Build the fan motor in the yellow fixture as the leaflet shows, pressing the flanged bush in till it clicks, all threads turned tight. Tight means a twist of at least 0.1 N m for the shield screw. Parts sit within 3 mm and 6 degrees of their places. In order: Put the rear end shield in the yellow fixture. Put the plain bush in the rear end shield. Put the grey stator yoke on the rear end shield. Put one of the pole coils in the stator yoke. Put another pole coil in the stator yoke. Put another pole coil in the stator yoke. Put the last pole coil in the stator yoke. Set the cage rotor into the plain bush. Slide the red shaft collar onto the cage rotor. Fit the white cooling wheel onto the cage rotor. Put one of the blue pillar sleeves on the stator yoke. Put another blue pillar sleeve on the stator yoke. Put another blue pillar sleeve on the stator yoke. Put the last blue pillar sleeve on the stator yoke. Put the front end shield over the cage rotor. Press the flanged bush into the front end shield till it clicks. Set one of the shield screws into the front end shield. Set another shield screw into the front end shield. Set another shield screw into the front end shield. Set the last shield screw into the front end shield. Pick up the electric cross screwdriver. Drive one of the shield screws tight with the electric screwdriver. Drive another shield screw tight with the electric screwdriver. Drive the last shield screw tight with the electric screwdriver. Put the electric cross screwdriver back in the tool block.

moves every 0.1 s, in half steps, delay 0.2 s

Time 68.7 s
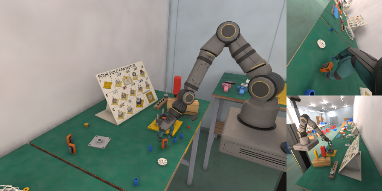C523 R524634433493599510419500442026t513513605i513565606m505537562e586522463

R501500501
Rt500504500i500497500
Rt500509500i500491500
Rt500503500i500497500
Rt500507499i500494499m500500499
Rt500503500i500496500m500500501
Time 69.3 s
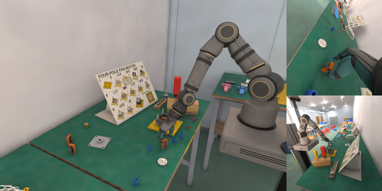C523 R524635433493599510419500442017t513519605i513560606m505537562e586522463

Rt500504500i500495500
Rt500499500i500498500m500500501
Rt500504499i500496499m500500499
Rt500509497i501491497m500500497
Rt501513496i502488496
Rt501512497m500500497
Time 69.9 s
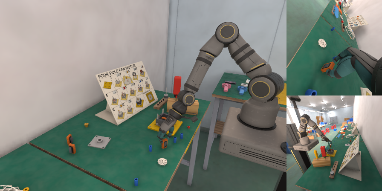C523 R524635433493599510419500442013t513521604i513556605m505537562e586522463

R499500501t501513497i502488497m500500497
Ri501488497
Rm500500497
hold
hold
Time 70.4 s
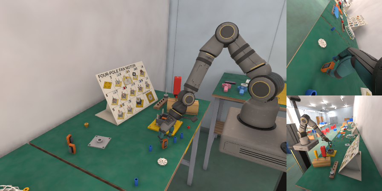C523 R524635433493599510419500442012t513522604i513556605m506537557e586522463

R500482503500504500500m500500498
R497462511500510500500
R492444531499522501500
R483442554499532501500m500501498
R479450569500540500500
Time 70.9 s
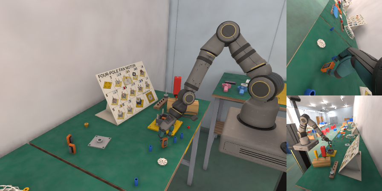C523 R524631434494599510417500445012t513522604i513556605m506537554e589518462

R478458574501544501500
R481466574501544501500
R485470572501544501500
R489472571501546501500
R496474569501546501500
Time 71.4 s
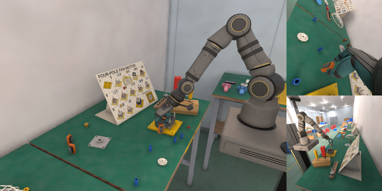C523 R520621449496599512404499472012t513522604i513556605m506538553e594512456

R503472568501546501500
R510472566501544501500
R519472566501544501500
R526474565501544501500
R534474565501544499500
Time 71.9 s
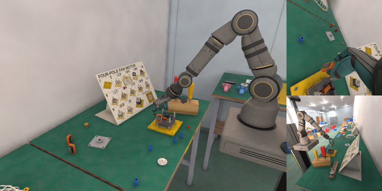C523 R520616463500599513400499506012t513522604i513556605m506538553e595508446

R540474565501544499500
R547476569501544499500
R550484572503544500500
R544512561503536500500
R533538544503526500500
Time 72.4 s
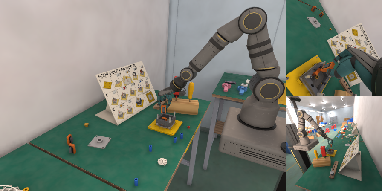C523 R528610477504599513408499538012t513522604i513556605m506538553e597506437

R517552525501516499500
R509548511
R503530503500502500500
R501514501
hold
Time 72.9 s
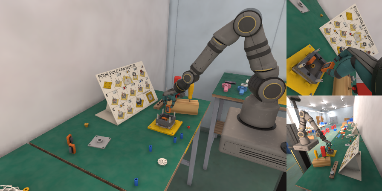C523 R534618484506599513415498553012t513522604i513556605m506538553e591509438

hold
hold
R499504501500498500500
R497510500499496501500
R497514500497494500500
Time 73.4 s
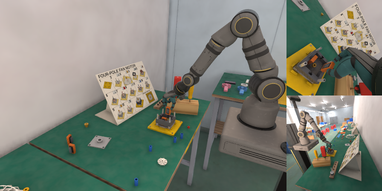C523 R534619484506599513415498552012t513522604i513556605m506538553e591509439

R497514500e499504527
R499514501e496506521
R499514501500498500500e493506516
R501512504e494506509
hold
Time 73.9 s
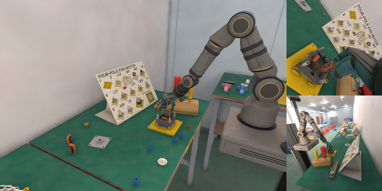C523 R533622484505599512413499550012t513522604i513556605m506538553e590510443

R501504504
R501504501
R501506501
R501506501
R501506501
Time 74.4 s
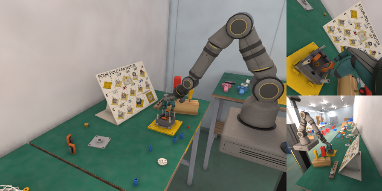C523 R533624485505599512413498549012t513522604i513556605m506538553e589511444

R499506501
hold
hold
hold
hold
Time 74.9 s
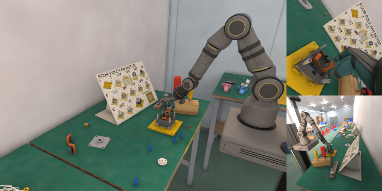C523 R533625485505599512413499549012t513522604i513556605m506538553e588512444

R501506501
R501514501
R501520501
R500520500
R500518500
R500516500
hold
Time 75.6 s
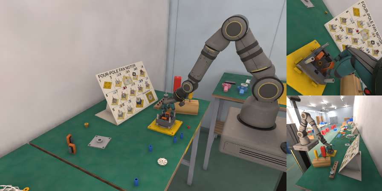C523 R534629485505599512413499549012t513522604i513556605m506538553e586514446

Rt500509498i502490497
Rt500503499i501497499
Rt500499500i500501500
Rt500499500i499501500
Rt500498500i499502500
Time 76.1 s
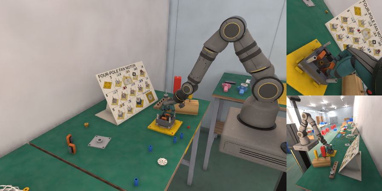C523 R534630485505599512413499549014t513521604i513557605m506538553e585514447

Rt500498500i500502500
Rt500497500i500503500
Ri500503500m500499502
Rm500499505
hold
Rt500499500i500501500m500500505
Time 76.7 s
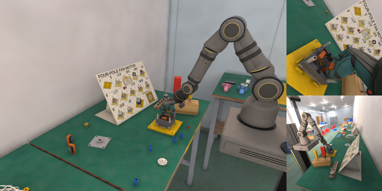C523 R534630485505599512413499549019t513518604i512561605m506537554e585514447

Rm500500505
hold
hold
R501480501t500497500i500503500m500500501
R501460501t500496500
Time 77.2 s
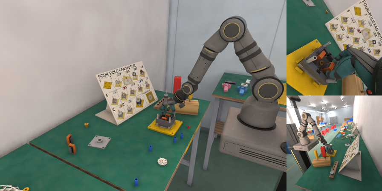C523 R534630485505599512413499549020t513517604i512562605m506537561e585514447

R499440501i500503500
R500432500
R499438501
R501450501
R500472503
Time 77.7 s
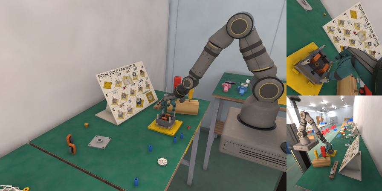C523 R534620485505599512413498549025t512513604i512565605m506537562e592509441

hold
R499496501
hold
hold
B501500500
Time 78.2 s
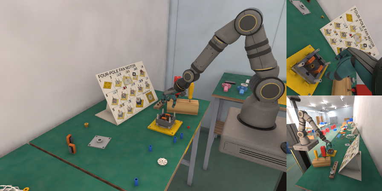C523 R534615485505599512413499549025t512513604i512565605m506537562e595507440

B506505500
B516513500
B528523501
B538531501
B544536501
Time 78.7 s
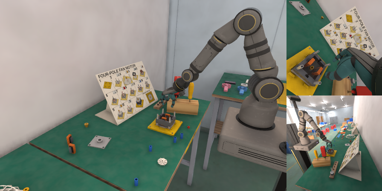C523 R529615484505599512413498549025t512513604i512565605m506537562e587507438

B546539500
B546538500
B542535500
B534528501
B524520501
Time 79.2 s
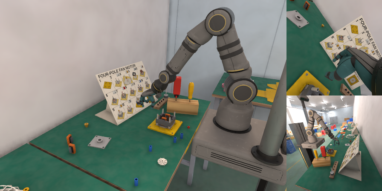C523 R499615478505599512413499549025t512513604i512565605m506537562e558507432

B513510500
hold
hold
hold
hold
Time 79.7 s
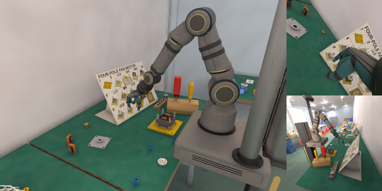C523 R488615476505599512413499549025t512513604i512565605m506537562e549507431

hold
hold
R484502490
R467504476499498501500
R443506458496496501500
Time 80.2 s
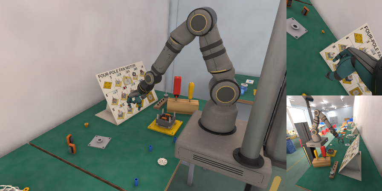C523 R488615475505599512413499549025t512513604i512565605m506537562e549507430

R428510445492496503500
R412510435490494504500
R405512428489494506500
R402512425489492506500
R401512424489492506500
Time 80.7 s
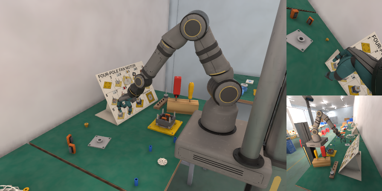C523 R472617463503600507411499546025t512513604i512565605m506537562e540512425

R401512424487492507500
R401512424487492507500
R402512425486490506500
R399512425487490507500
R402512428489492506500
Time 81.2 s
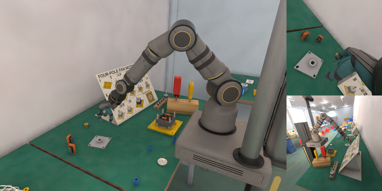C523 R450620446499600498409500541025t512513604i512565605m506537562e530520419

R408512431489494506500
R419510437490494504500
R431508448
R446506461494496503500
R462504473
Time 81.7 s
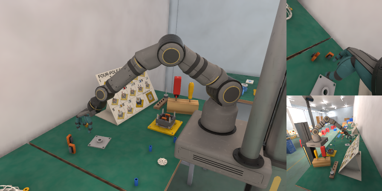C523 R430623431497599490407500536025t512513604i512565605m506537562e520532414

R479500485
hold
hold
R500500503
hold
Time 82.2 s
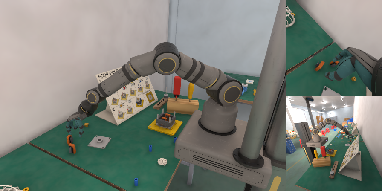C523 R425623427496599489406500535025t512513604i512565605m506537562e518536413

hold
R493510493
R486524483500498500500
R480540477500496500500
R482550479
R489548486
R494540494
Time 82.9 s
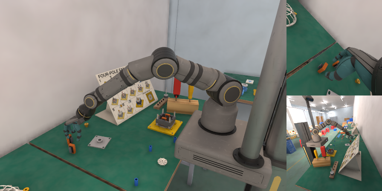C523 R422629424496599489406500534025t512513604i512565605m506537562e516542412

R500524500
hold
hold
hold
hold
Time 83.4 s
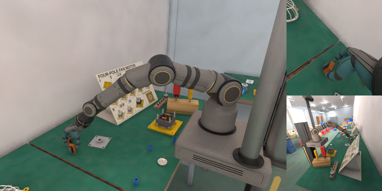C523 R421635423496599489406500533025t512513604i512565605m506537562e514546412

Rt500505500i500494500
Rt500511500i500489500
Rt501504500i501496500
Rt500500501i500499500
Rt500503500i500496500
Rt500503500
Rt500505500
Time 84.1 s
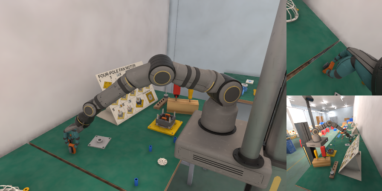C523 R421635423496599489406500533017t513518605i513559605m506537562e514546412

Rt500503499i501496499
Rt501508498i502492497m500500499
Rt501513497i502487496m500500497
Rt501514496
Rm500500497
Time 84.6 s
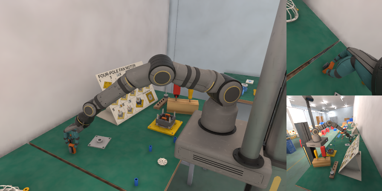C523 R421635423496599489406500533012t513521604i513555605m506537561e514546412

R499500501i502487496m500500497
hold
Rt501512497m500500497
hold
hold
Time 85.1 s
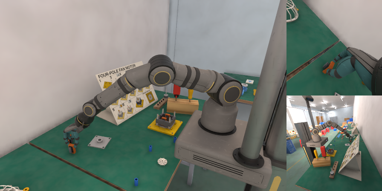C523 R421635423496599489406500533012t513522604i513555605m506537557e514547412

R503478503500502500500t501513497m500500498
R509456506500506500500
R527434515499516501500
R551426528500526500500m500501499
R575432544500534500500
